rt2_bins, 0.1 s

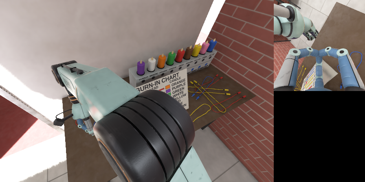R 88 479 250, -30 -44 -84, 47 70 -54, 0, tips 0 -8 132, 6 3 134, -6 3 134. Base. Head 30 51. Camera 38 249 714, 54 32 -78, 51 -86 0

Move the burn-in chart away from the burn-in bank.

0 128 128 123 128 128 128 255 128 128 128 128 128 128 128 128 128 128 128 128 128 128
